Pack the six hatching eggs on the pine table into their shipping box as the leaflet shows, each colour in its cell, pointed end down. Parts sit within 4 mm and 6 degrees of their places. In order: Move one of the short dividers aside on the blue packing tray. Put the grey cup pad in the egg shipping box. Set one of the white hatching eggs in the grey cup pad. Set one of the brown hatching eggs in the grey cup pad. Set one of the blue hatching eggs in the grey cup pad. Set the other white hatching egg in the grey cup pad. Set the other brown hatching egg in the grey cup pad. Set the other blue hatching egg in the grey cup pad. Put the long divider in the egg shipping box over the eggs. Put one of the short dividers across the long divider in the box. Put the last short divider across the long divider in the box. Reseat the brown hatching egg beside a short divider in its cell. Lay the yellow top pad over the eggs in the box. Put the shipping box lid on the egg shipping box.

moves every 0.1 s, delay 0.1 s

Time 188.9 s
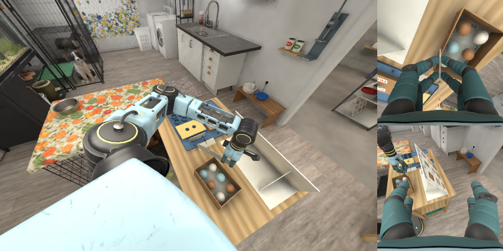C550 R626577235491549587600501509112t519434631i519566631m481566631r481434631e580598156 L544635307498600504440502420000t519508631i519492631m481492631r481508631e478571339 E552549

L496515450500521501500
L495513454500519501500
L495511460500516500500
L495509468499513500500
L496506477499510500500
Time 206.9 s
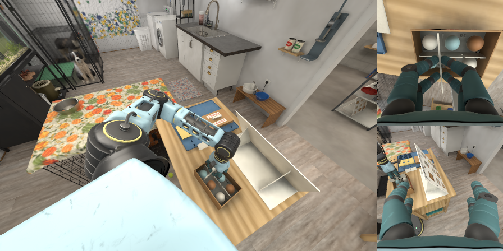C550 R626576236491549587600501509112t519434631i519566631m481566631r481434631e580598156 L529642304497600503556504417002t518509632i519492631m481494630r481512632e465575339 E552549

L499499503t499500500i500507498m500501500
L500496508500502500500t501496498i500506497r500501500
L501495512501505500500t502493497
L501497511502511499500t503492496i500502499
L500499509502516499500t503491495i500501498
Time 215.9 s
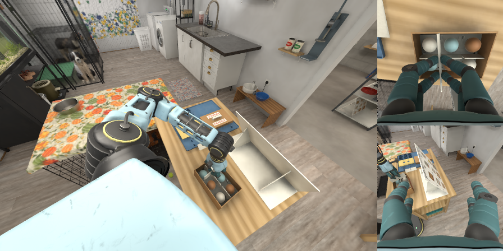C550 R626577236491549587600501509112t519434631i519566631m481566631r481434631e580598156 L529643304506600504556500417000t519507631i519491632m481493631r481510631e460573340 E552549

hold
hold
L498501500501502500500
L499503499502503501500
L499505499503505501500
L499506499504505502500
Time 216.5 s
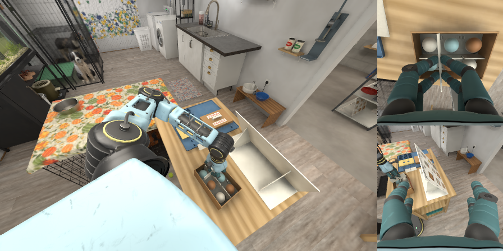C550 R626577236491549587600501509112t519434631i519566631m481566631r481434631e580598156 L529643304505600505554502416000t519507631i519491632m481493631r481510631e462574339 E552549

L499507499
L499508499
L498506499
L497503499
L499503500498500503500
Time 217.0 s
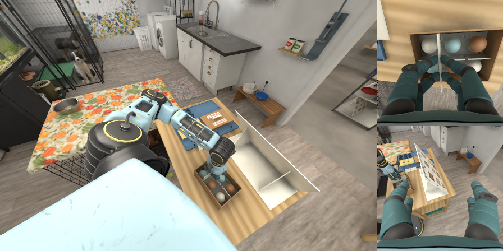C550 R626577236491549587600501509112t519434631i519566631m481566631r481434631e580598156 L528647304503600508551505414000t519507631i519491632m481493631r481510631e463575339 E552549

L500504501496500505500
L501506501496500505500
L501509500
L500514500
L499517499
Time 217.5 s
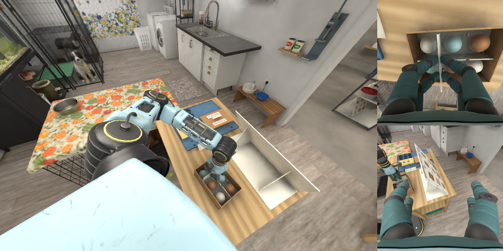C550 R626577236491549587600501509112t519434631i519566631m481566631r481434631e580598156 L529649304498600504551504414000t519507631i519491632m481493631r481510631e465577338 E552549

L498517499
L498516499
L499513500
L499511500
L499508500
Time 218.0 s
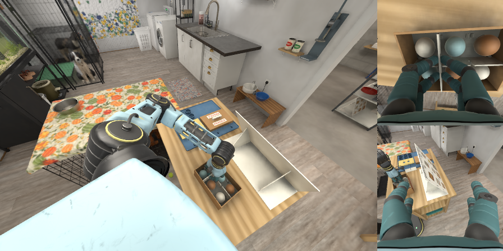C550 R626577236491549587600501509112t519434631i519566631m481566631r481434631e580598156 L529656304498600504551504414000t519507631i519491632m481493631r481510631e466579337 E552549

L499507500
hold
hold
hold
hold
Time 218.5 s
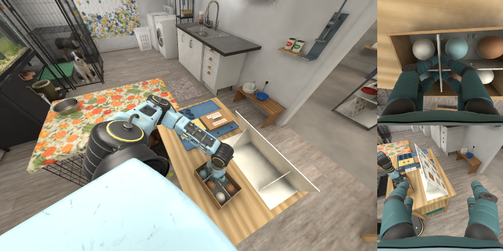C550 R626577236491549587600501509112t519434631i519566631m481566631r481434631e580598156 L529659304498600504551504414000t519507631i519491631m481493631r481510631e466580337 E552549

Lt500506500i500497500m500497500r500503500
Lt500504499
Lt500504499m500497500r500503500
Lt500503500i500497500m500497500r500503500
Lt499501501i500496500m500496500r500504500
Lr500504500
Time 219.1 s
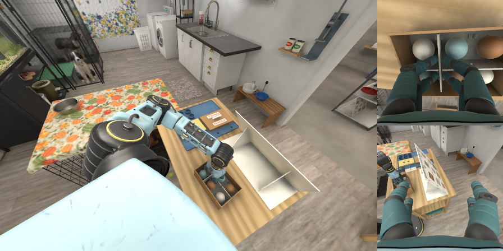C550 R626577236491549587600501509112t519434631i519566631m481566631r481434631e580598156 L529659304498600504551504414008t519512631i519488631m481490631r481513631e466580337 E552549

hold
Lr500504500
Lr500505501
Lr500506501
Lr500506502
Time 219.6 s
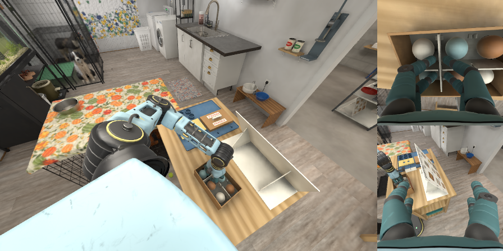C550 R626577236491549587600501509112t519434631i519566631m481566631r481434631e580598156 L529659304498600504551504414011t519512632i519485632m481487631r481516631e466580337 E552549

Lr500506502
Lr500505502
L499501499r500504502
L499499499r500503501
L499491500r500503501
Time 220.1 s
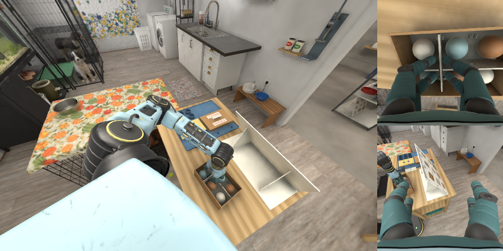C550 R626577236491549587600501509112t519434631i519566631m481566631r481434631e580598156 L529659304498600504551504414011t519512632i519485631m481487631r481517631e466580337 E552549

L499481503500501500500r500503501e499489505
L499474512501504500500r500500499
L498473521502508501500r500498499
L498479526503513503500
L498485526504517504500
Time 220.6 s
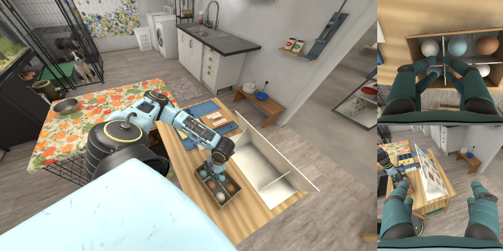C550 R626577236491549587600501509112t519434631i519566631m481566631r481434631e580598156 L528650309498600505545506411011t518512632i519485631m481487631r481518631e463574340 E552549

L498491525504520504500r500499500
L498495525504522504500
L498497526504522505500
L498499525504522505500
L498500525504521505500
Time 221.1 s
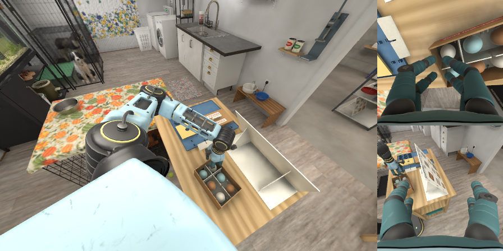C550 R626577236491549587600501509112t519434631i519566631m481566631r481434631e580598156 L528647319494599511518512402011t518512632i519485631m481487631r481517631e463571340 E552549

L498501525503522506500
L498501525503521506500
L499502525503522506500
L499503525503521506500
L498504525503521507500e505494502
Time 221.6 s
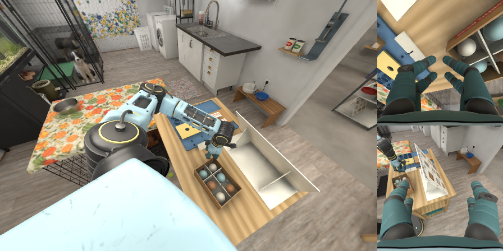C550 R626577235491549587600501509112t519434631i519566631m481566631r481434631e580598156 L527647332490598519481517403011t518512632i519485631m481487631r481517631e463569341 E552549

L498505524503521507500
L498505525503521507500
L498505524503521508500
L498506524502521508500
L498507524502521508500
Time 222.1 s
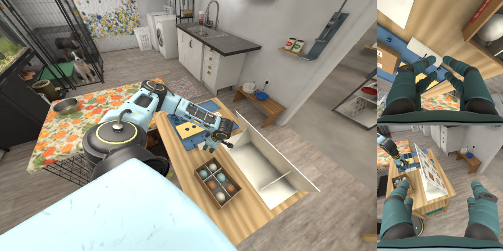C550 R626576235491549587600501509112t519434631i519566631m481566631r481434631e580598156 L527650343486595527449517415011t518512632i519485631m481487631r481517631e465567341 E552549

L498508524502521509500
L498509523502521509500
L499509523502520509500
L499510521501519509500
L499510520501518509500
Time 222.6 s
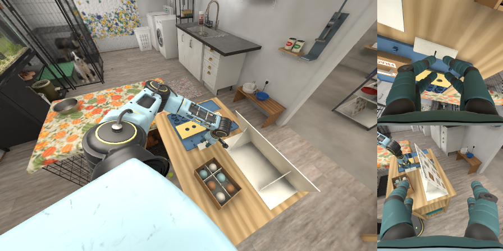C550 R626576235491549587600501509112t519434631i519566631m481566631r481434631e580598156 L526654354483593534424509436011t518512632i519485631m481487631r481517631e468568341 E552549

L499509516501515508500
L498508513501512506500
L498506509501509504500
L499504505500506503500
hold
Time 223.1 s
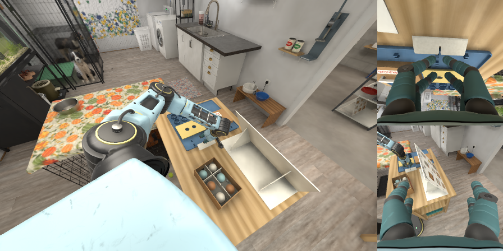C550 R626576235491549587600501509112t519434631i519566631m481566631r481434631e580598156 L526657360481590538412501453011t518512632i519485631m481487631r481517631e471569341 E552549

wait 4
L499499500
hold
hold
Lt500505499i500496499m500497499r500505500
Lt500510502i500492502m500492502r500508502
Lt500514503i500492502m500492502r500508502
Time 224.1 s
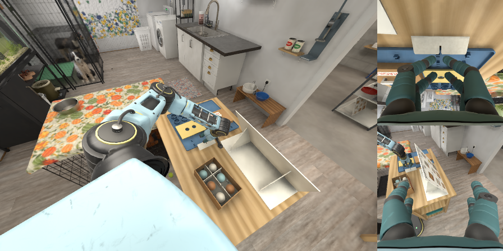C550 R626576235491549587600501509112t519434631i519566631m481566631r481434631e580598156 L526658361480590538411500454013t519513631i519484631m481486631r481518631e471569341 E552549

Lt500514503i500492502m500492502r500508502
Lt500514501i500492501m500492501r500508501
Lt500514501i500492501m500492501r500508501
Lt500514500i500492501m500492501r500508501
Lt500514499i500492500m500492500r500508500
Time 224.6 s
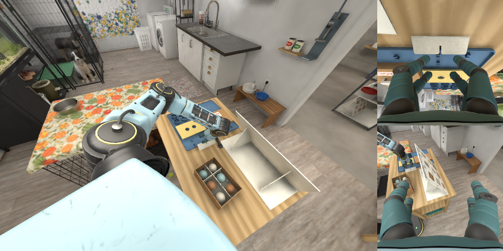C550 R626576235491549587600501509112t519434631i519566631m481566631r481434631e580598156 L526658361480590538411500454050t518537635i519471634m481473634r481531634e471569341 E552549

Lt500514498i500492500m500492500r500508500
Lt500514498i500492500m500492500r500508500
Lt500514497i500492500m500492500r500508500
Lt500514496i500492500m500492500r500508500
Lt500513496i500492499m500492500r500508499
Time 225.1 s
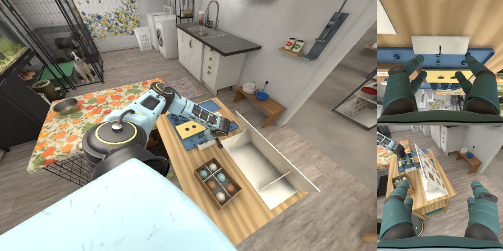C550 R626576235491549587600501509112t519434631i519566631m481566631r481434631e580598156 L526658361480590538411500454080t518557632i519461634m481463634r481541634e471569341 E552549

L499500499t500501500i500479497m500477497r500519497
L499504499t500500501i500478497m500475497r500520497
L498509500
L498512500e507503498
L498512500501500500500
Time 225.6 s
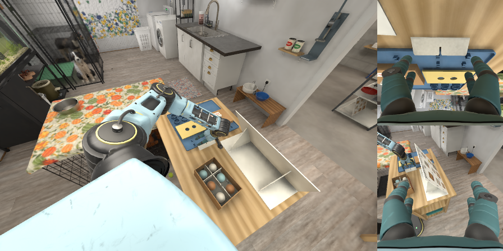C550 R626576235491549587600501509112t519434631i519566631m481566631r481434631e580598156 L526660361480590538411500454112t518566631i519436631m481436631r481564632e472570340 E552549

Lm500499500
Li500499500r500501500
hold
hold
Lt500510496i500492496m500492496r500508496
Lt500511495
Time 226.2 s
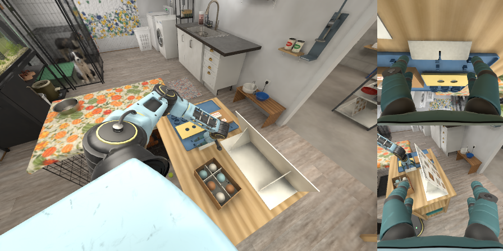C550 R626577235491549587600501509112t519434631i519566631m481566631r481434631e580598156 L526663361480590539411500454112t518566631i519434631m481434631r481566631e473571340 E552549

Lt500510495i500492496m500492496r500508496
Lt500506497i500494497m500492496r500508496
Lm500492496r500508496
Li500497499m500492496r500508496
Li500497499m500493495r500507495
